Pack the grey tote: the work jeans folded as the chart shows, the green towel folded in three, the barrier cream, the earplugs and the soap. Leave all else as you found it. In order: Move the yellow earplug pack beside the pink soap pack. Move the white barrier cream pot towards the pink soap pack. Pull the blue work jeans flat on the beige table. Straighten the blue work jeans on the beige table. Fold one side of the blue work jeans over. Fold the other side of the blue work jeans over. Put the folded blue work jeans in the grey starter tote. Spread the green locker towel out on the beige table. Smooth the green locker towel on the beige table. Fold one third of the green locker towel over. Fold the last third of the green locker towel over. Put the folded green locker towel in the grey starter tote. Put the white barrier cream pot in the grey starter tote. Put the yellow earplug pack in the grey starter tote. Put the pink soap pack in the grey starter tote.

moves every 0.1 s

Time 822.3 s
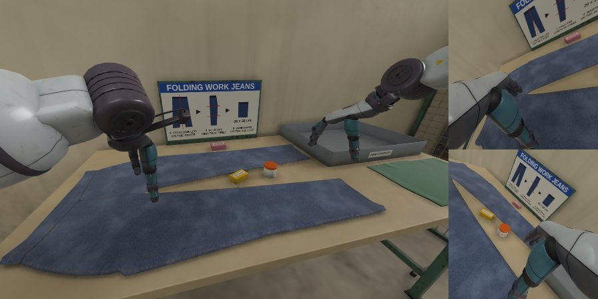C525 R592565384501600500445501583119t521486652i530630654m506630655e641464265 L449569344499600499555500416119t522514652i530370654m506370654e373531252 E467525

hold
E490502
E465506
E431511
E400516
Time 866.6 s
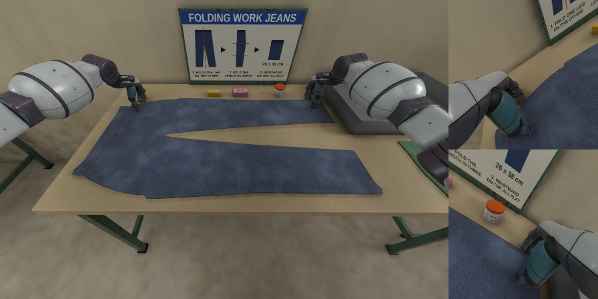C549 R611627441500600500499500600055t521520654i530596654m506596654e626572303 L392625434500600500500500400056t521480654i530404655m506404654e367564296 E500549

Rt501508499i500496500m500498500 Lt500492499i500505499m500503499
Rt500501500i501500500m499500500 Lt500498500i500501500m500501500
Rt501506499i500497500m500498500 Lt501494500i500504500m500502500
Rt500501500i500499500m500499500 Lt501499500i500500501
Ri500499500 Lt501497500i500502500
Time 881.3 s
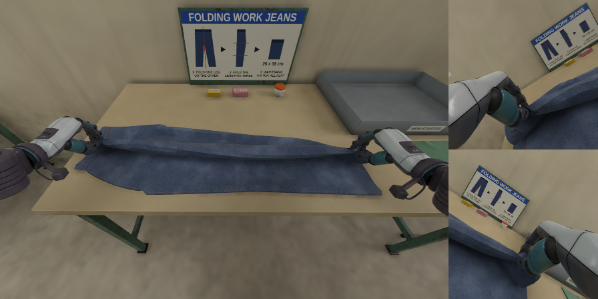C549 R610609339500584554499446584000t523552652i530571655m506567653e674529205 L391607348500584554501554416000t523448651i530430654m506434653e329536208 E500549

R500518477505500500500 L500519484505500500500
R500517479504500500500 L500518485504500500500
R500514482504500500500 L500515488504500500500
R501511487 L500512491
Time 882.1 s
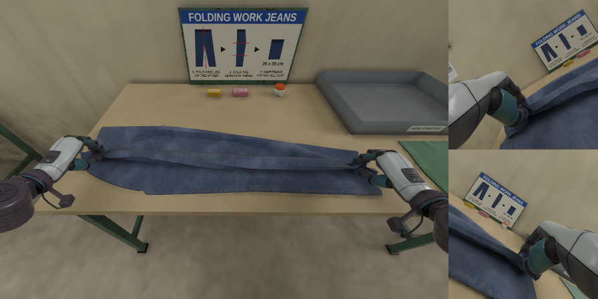C549 R610617329500580560499440580000t523552652i530571655m506567653e673528202 L391615341500580560501560420000t523448651i530430654m506434652e329536206 E500549

hold
R500503498 L499503497
R500505496 L499505494
R500506496 L499507493
R500505496 L499506493e500503496
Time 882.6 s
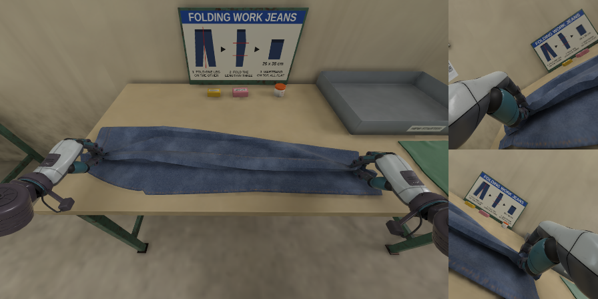C549 R610618328500580560499440580000t523552652i530571655m506567653e673528202 L391617339500580560501560420000t523448651i530430654m506434653e329536205 E500549

R500506496 L499507493
R500505496 L499505493
R500504497
L500501498
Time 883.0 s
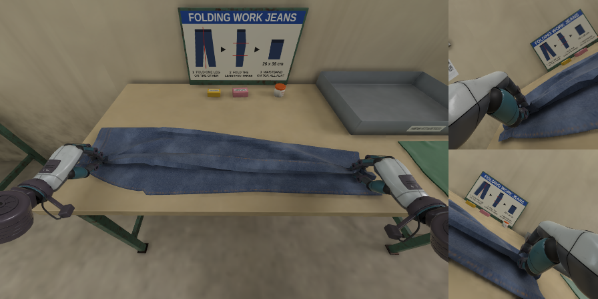C549 R610621327500580560499440580000t523552652i530571655m506567653e673529203 L391619337500580560501560420000t523448651i530430654m506434653e329536204 E500549

hold
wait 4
R500499500i499477490 Lm500507497
R500498501t501520491i499482493m500494497 L500499501t501482492i500515494m500504498
R500498502t500503498i500494497m500502500 L499498502499500501500t500498499i500504498m500497500
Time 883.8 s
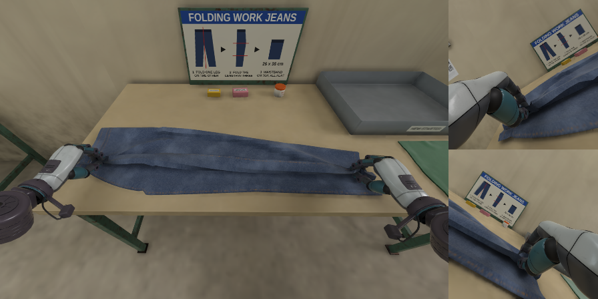C549 R610621327500580560499440580000t523552652i530571655m506567653e673529203 L391619337500580560501560420000t523448651i530430654m506433653e329536204 E500549

R500498502t499495501i500499499m500503501 L499498502t499507502i500499501m500495502
R500498502t498490502i500503500m500508502 L500498502t498512502i499494501m500491502
R500498502i500502500m500505501 L500498502t498510502i500496501m500495502
R500498502t499490501i500505501m500506501 L500498502t499509501i500495500m500495500
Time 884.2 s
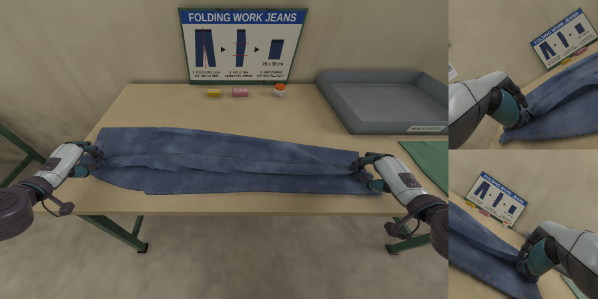C549 R610620328500580560499440580010t521543653i530573654m505574655e673529203 L390619338499580559501560420012t521458653i530426655m506425655e329536204 E500549

R499498502t500498500i500501500m500501500 L500498502t500501500i500499500m500499500
R499498502t500498500i500503500m500503500 L501498502t500503500i500497500m500497500
R499499502t500501500i500501500m500501500 L501498502t501500500i500499500m500499500
R500499502t500497500i500504500m500504500 L500499502t500504500i500496500m500496500
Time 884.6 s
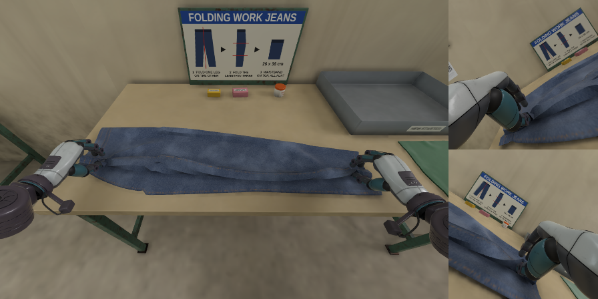C549 R610619329500580560499440580016t521539654i530576655m506576655e673529203 L390618338499580560500560420017t521461653i530423655m506423655e329536204 E500549

R500498503t500500499i500501500m500501500 L500499502t500501500i500499500m500499500
Rt500497500i500504500m500503500 L500499502t500504500i500496500m500496500
R500498502t500494500i500506500m500506500 L500498502t500506500i500494500m500494500
Rt500490500i500509500m500509500 Lt500509500i500491500m500491500
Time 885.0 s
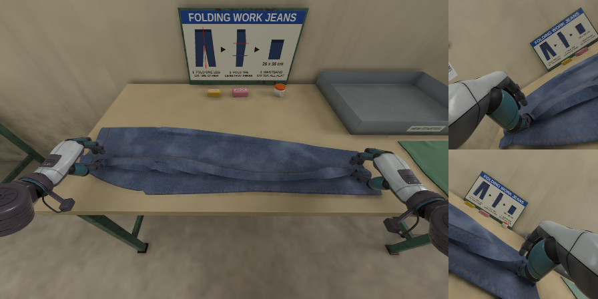C549 R609619330500580560499440580024t521536653i530580655m506580655e673529203 L390617339499580559500559420026t521465653i530419655m506419655e329537205 E500549

Ri500508500m500508500
hold
hold
hold
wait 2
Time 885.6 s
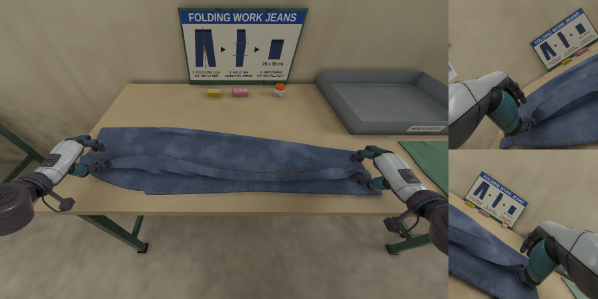C549 R610618330500580560499440580039t521528653i530588655m505588655e673529203 L390617339499580560500560420040t521472653i530412655m506412655e329537205 E500549

R500497495499500500500 L500497495
R500494490498500500500 L500494490499500500500
R500490485497500500500 L500490485498500500500
R500487483497500500500 L500487483497500500500
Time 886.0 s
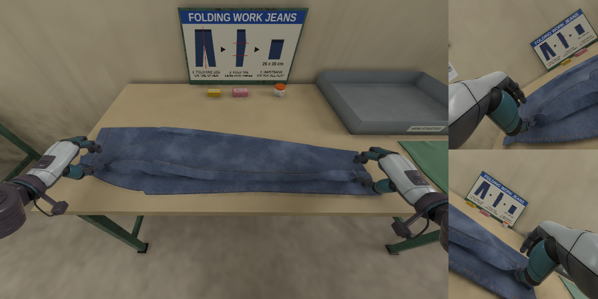C549 R610616326500581558499442581039t521528653i530588655m505588655e673525200 L391615336499581558500558419040t521472653i530412655m506412655e329534201 E500549

R500485485496499500500 L500485485496500500500
R500485490495500501500 L501485490495500500500
R498485496492500501500 L503485496493500500500
R496485502489500500500 L504485501490500500500
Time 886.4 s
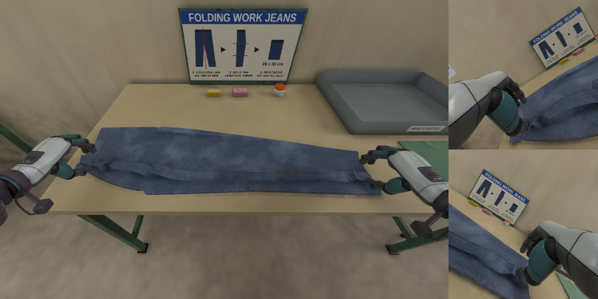C549 R609610322499587550499450587039t521528653i530588655m505588655e671518194 L391608331499586551501551414040t521472653i530412655m506412655e330529195 E500549

R491485506488500500500 L507485504488500500500
R487485508488500500500 L511485504487500500500
R483485511488500500500 L515485505488500500500
R481485514488500500500 L516486505488500500500
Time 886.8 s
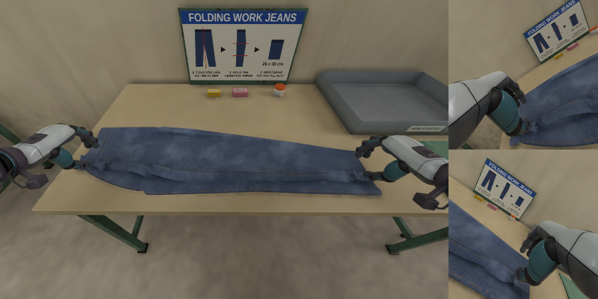C549 R604604324500593536499464593039t521528653i530588655m505588655e671513199 L395603332499593537501537407040t521472653i530412655m506412655e330527199 E500549

R480487516489500500500 L516488506489500500500
R481489517490500500500 L516490507490500499500
R485492514493500501500 L513493506493500499500
R489495511495500501500 L509495504495500500500
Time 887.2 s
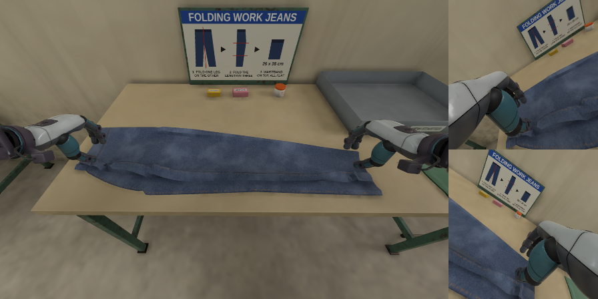C549 R596600330500598522499478598039t521528653i530588655m505588655e672519210 L402599334500597523501523403040t521472653i530412655m506412655e329532207 E500549

R494497505 L505497502
hold
R500499500
hold
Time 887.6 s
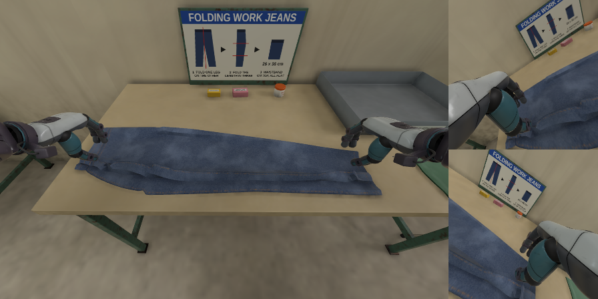C549 R595599331499598521499479598039t521528653i530588655m505588655e673523212 L403598335500598522501522402040t521472653i530412655m506412655e329533210 E500549

L500500500
L500500500 B497497500
B492491500
B486484500
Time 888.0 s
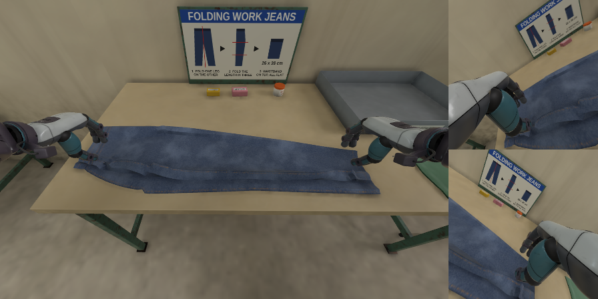C549 R595599331500598520499480598039t521528653i530588655m505588655e673523212 L403599334500598521501521402040t521472653i530412655m506412655e329533209 E500549

B481478500
B476473500
B472468500
B470465500
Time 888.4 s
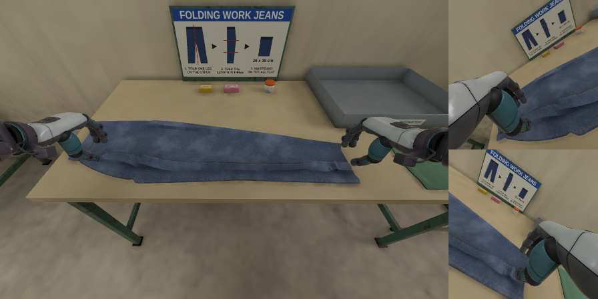C549 R595599331500598521499479598039t521528653i530588655m505588655e673523212 L403598334500598521501521402040t521472653i530412655m506412655e329533209 E500549

B469464500
B468464499
B469465499
B471467500
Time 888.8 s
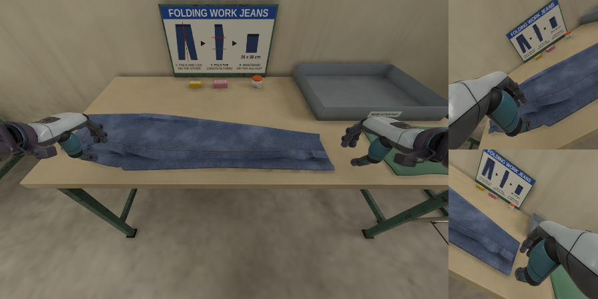C549 R595600331499598521499479598039t521528653i530588655m505588655e673523212 L403598334500598522501522402040t521472653i530412655m506412655e328533210 E500549

B474470500
B477474500
B482480500
B488487500
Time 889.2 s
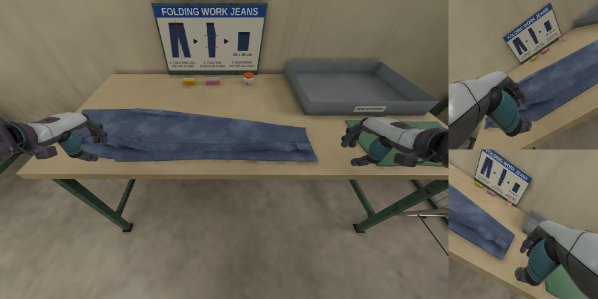C549 R595600331499598521499479598039t521528653i530588655m505588655e672523213 L403598335500598522501522402040t521472653i530412655m506412655e328533210 E500549

B494493500
hold
hold
hold
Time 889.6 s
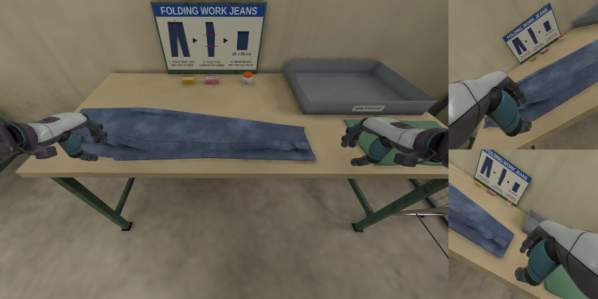C549 R595599331499598521499479598039t521528653i530588655m505588655e673523212 L403598334500598522501522402040t521472653i530412655m506412655e329533209 E500549

hold
hold
R495501503t500499500 L501501503
R487502507499500500500m500501500 L501503506499500500500t500501500i500499500m500499500
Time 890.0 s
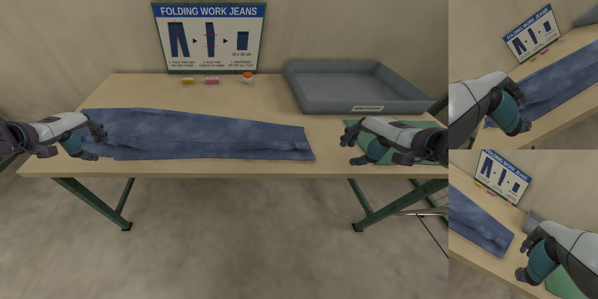C549 R594600332499598521499479598040t521528653i530588655m505588655e673524213 L403599335500598522501522402040t521472653i530412655m506412655e328534210 E500549

R480504512498500500500i500501500 L501505511498500500500
R475505515497500500500t500499500 L501505514497500500500
R471506516497500500500t500498500i500501500m500501500 L502505515497500500500t500502500i500499500m500499500
R468506517497500499500i500501500 L503505515497500500500
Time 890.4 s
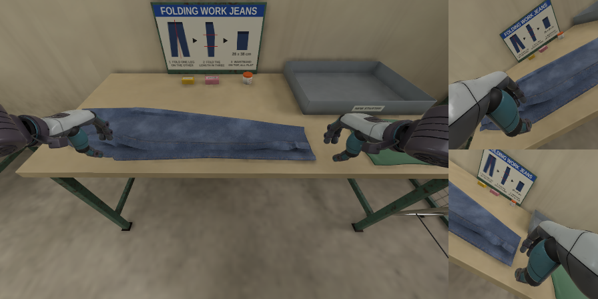C549 R583602337499599517499483599042t521527653i530589655m505589655e673546225 L404601340500598517501517402042t521473653i530411655m506411655e328538216 E500549

R467506517497500499500i500501500m500502500 L503506516497500500500i500498500m500498500
R467506518497500500500i500501500 L502506517497500500500i500499500m500499500
R467506518497500500500t501498500i500502500e477550545 L502506516497500500500t501501500i500499500m500498500
R467506517497500499500e475542545 L503506516497500500500i500499500m500499500
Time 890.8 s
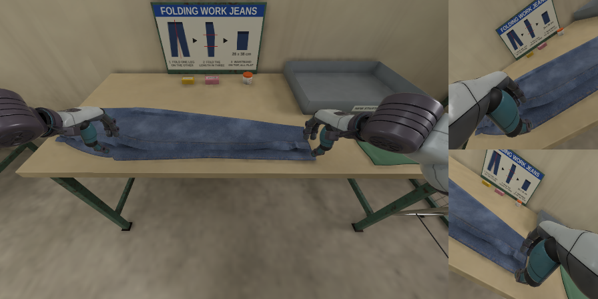C549 R571604343499599512499488599045t521526653i530591655m505591655e665571243 L405603346500599513501513401045t521474653i530409655m506409655e329544224 E500549

R468505517498500499500m500501500 L503506516497500500500t500502500m500499500
R468506517498500500500t500499500i500501500 L502507516497500500500
R468506518497500500500t500499500i500501500m500502500 L502506516497500500500t500502500i500498500m500499500
R468506518497500500500 L503506516498500500500i500499500
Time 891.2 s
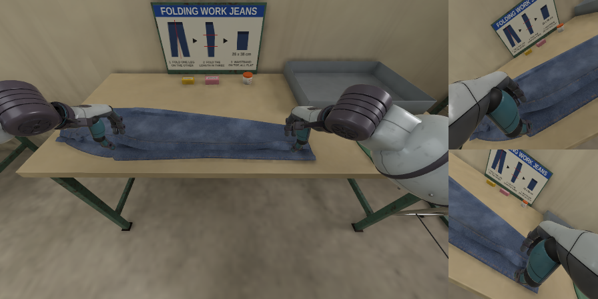C549 R558607350499600508499492600047t522524653i530592655m505592655e653586261 L406606353500600508501508400047t521476653i530408655m506408655e331550233 E500549

R468505518497500499500t500498500i500501500 L502506516498500501500t500502500i500498500m500498500
R467506517497500499500i500501500 L503506515497500501500t500501500i500499500
R467506517498500500500t500498500i500502500m500501500e471513533 L503505516497500500500t500502500i500498500m500498500
R469506516498500500500 L502506516497500500500t500501500i500499500
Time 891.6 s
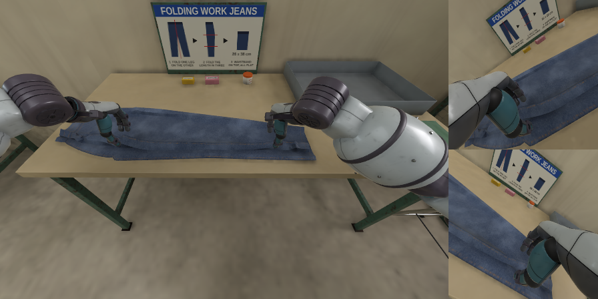C549 R545609357500600504499496600050t521522653i530593655m505593655e640593275 L407608359500600504501504400051t521477653i530406655m505406655e333555241 E500549

R472505515498500500500m500502500 L502506514498500500500t500502500i500499500
R475504513498500500500t500499500 L502505512498500500500t500501500
R481503510498500500500 L502503509
R487502507 L501502507499500500500
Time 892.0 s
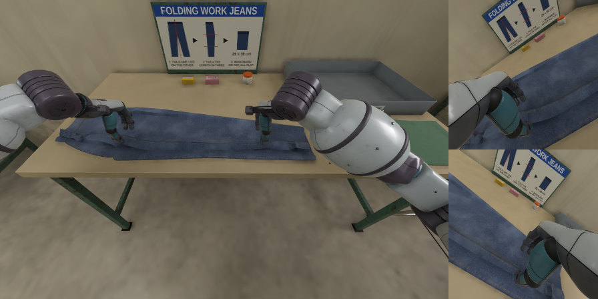C549 R534611363500600500499500600053t521522653i530594655m505595655e630596285 L408610364500600501500501400053t521479653i530406655m505405655e336559246 E500549

R493501503
R498500501
hold
hold
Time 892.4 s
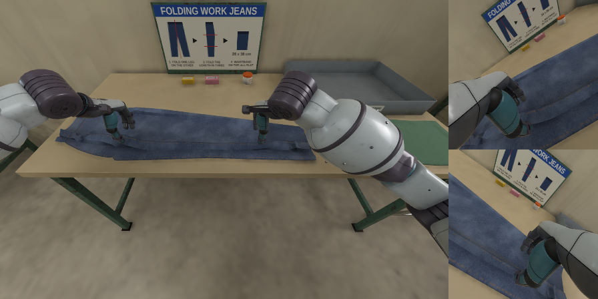C549 R533611363500600500499500600053t521521653i530594655m505595655e628597287 L408610365500600500500500400053t521479653i530405655m505405655e336559247 E500549

hold
hold
L500500501
R500500501
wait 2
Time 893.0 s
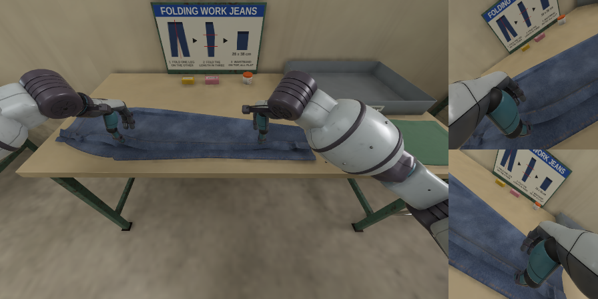C549 R533611364500600500499500600053t521521653i530594655m505595655e628597286 L407610365500600500500500400053t521479653i530405655m505405655e336559247 E500549

hold
R500504499 L500504500
R500509497 L500508500
R500516496 L499513500e501500501
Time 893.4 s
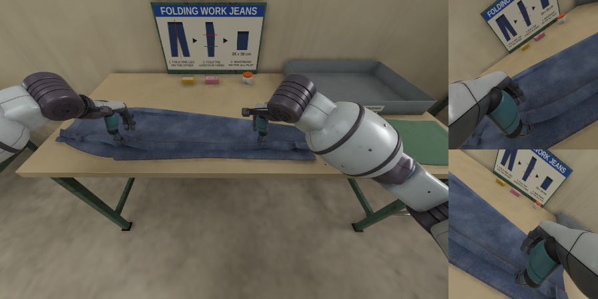C549 R532614363500600500499500600053t521521653i530594655m505595655e628598286 L407613365500600500500500400053t521479653i530405655m505405655e336560247 E500549

R500519496 L499516500500499500500
R500520496 L500517500
R500518496500499500500 L500516500
R500514496 L500512500
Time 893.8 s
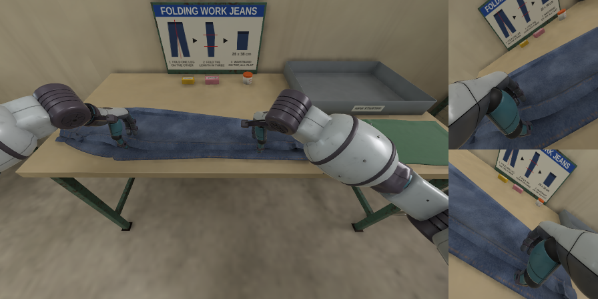C549 R532622361500600500499500600053t521521653i530594655m505595655e629601282 L407619365500600500501500400053t521479653i530405655m505405655e336561247 E500549

R500509497 L500509500
R500505499
hold
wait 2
Rt500504500i500496500m500496500 Lt500496500i500504500m500504500
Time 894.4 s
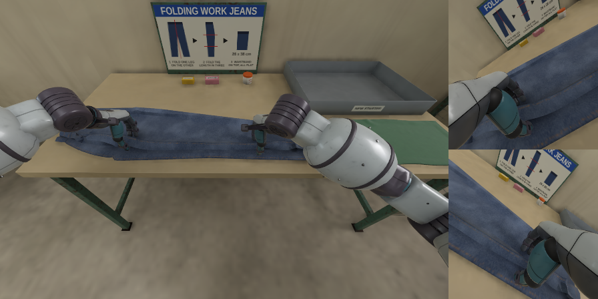C549 R532623361500600500499500600053t521521653i530594655m505595655e629602281 L407621365500600500501500400053t521479653i530405655m505405655e336562247 E500549

Rt500505500i500494500m500494500 Lt500495500i500506500m500506500
Rt500505500 Lt500495500i500506500
Rt500504500i500494500m500494500 Lt500496500i500506500m500506500
Rt500504500i500494500m500494500 Lt500496500i500506500m500506500
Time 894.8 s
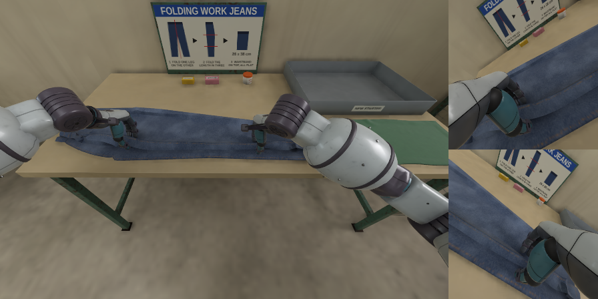C549 R532623361500600500499500600043t521526653i530589655m505590655e629602281 L407621365500600500501500400042t521474653i530411655m505411655e336562247 E500549

Ri500494500m500494500 Lt500496500i500506500m500506500
Rt500504500i500494500m500494500 Lt500496500i500506500m500506500
Rt500504500i500494500m500494500 Lt500496500i500506500m500506500
Rt500504500i500494500m500494500 Lt500496500i500506500m500506500
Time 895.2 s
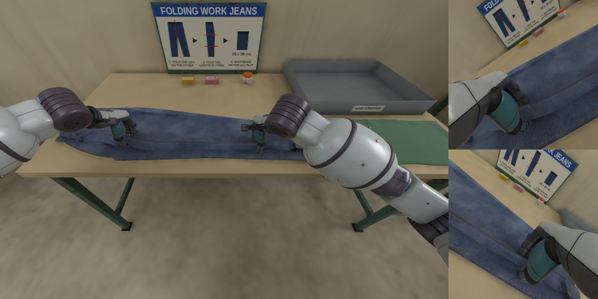C549 R532623361500600500499500600031t522530653i530581655m505582655e629602281 L407621365500600500501500400030t521470653i530419655m505419655e336562247 E500549

Rt500504500i500494500m500494500 Lt500495500i500506500m500506500
Rt500505500i500494500m500494500 Lt500495500i500506500m500506500
Rt500505500i500494500m500494500 Lt500495500i500507500m500506500
Rt500505500i500494500m500494500 Lt500495500i500507500m500506500
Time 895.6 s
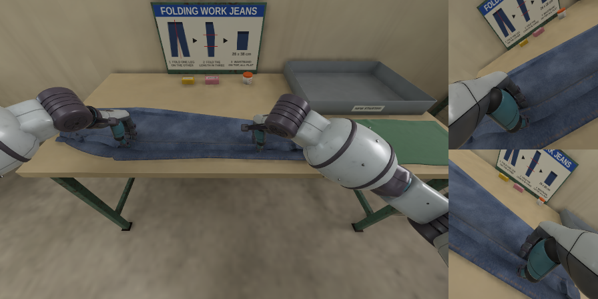C549 R532623361500600500499500600017t522536653i530573655m505574655e629602281 L407621365500600500501500400016t522463653i530427655m505427655e336562247 E500549

Rt500505500i500494499m500494499 Lt500495500i500507499m500506499
Rt500505500i500493499m500494499 Lt500495500i500507499m500507499
Rt499505500i500494500m500494500 Lt500495500i500506500m500506500
Rt499505500m500495500 Lt500495500i500505500m500505500
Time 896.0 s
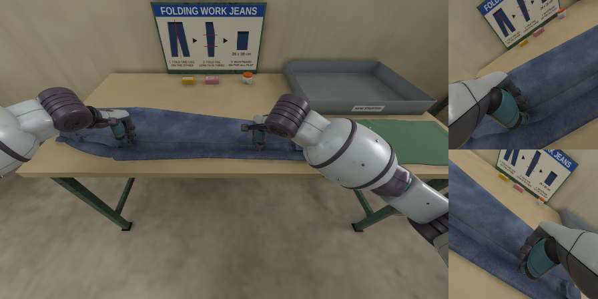C549 R532623361500600500499500600005t522541653i530566654m505567654e629602281 L407621365500600500501500400004t522458653i530435655m505434655e336562247 E500549

Rt500505500i500495499m500495500 Lt500494500i500505499m500505500
Rt500506500m500496500 Lt500494500
Rt500506500 Lt500492499
Rt500507499 Lt500490497i499508497m501504498
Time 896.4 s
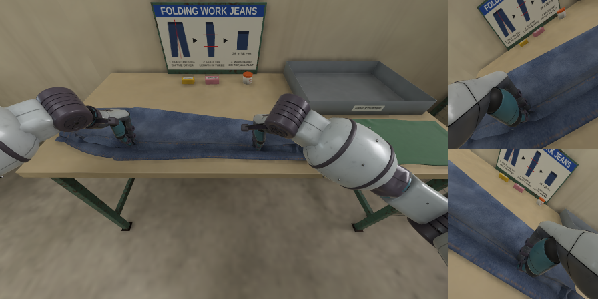C549 R532623361500600500499500600000t521545654i530564655m505562655e629602281 L407621365500600500501500400000t522455655i531436655m505438655e336562247 E500549

Rt501509497i499494498m501496498 Lt502477492i498516494m501508496
Rt503522492i499485495m501492496 Lt503466485i498524489m501512493
Rt504533485i498477490m501488493 Lt504463484i498526488m501512493
Rt505536484i498476489m501488493 Li499526488
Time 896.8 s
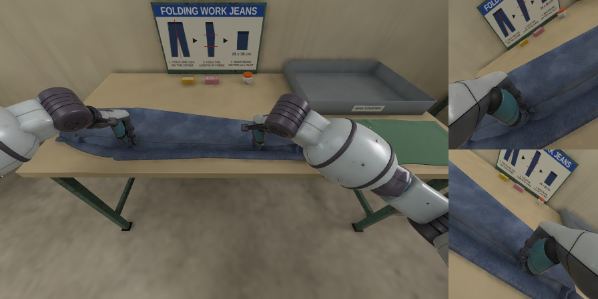C549 R532623361500600500498500600000t521547654i531562655m505560654e629602281 L407621365500600500501500400000t521454654i530436655m504441654e336562247 E500549

hold
Rm503491495
hold
hold
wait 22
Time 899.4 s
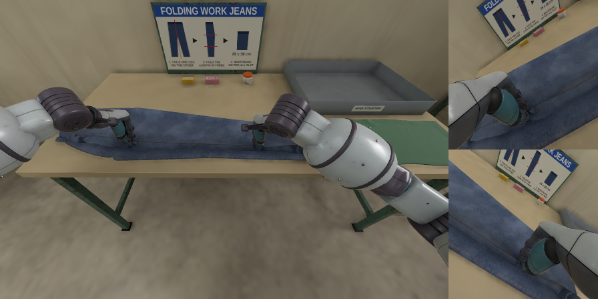C549 R532623361500600500498500600000t521548653i530562655m505559654e629602281 L407621365500600500501500400000t521454654i530436655m504441654e336562247 E500549

R500498498502500500500 L500498498501500500500
R500497496504500500500e505498496 L500496495503500500500
R500496494506501500500e507498494 L500494491506500500500
R500495492508501501500 L500493489508500500500
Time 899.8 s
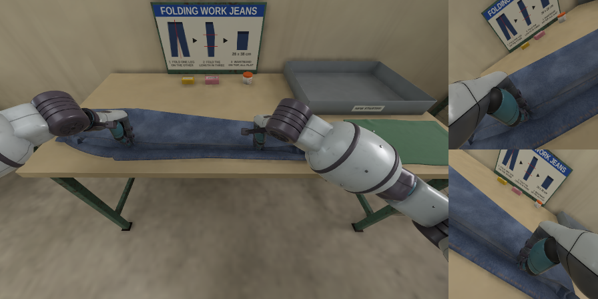C549 R532622359500600506499494600000t521548653i530562655m505559654e631602279 L407619363500600506501506400000t521454654i530436655m504441654e335560244 E500549

R499495491509500501500 L500493488509500500500
R500495490510500500500 L500494487510500500500
R500498490510500500500 L500496487510500500500
R500500490510500500500 L500499486510501500500
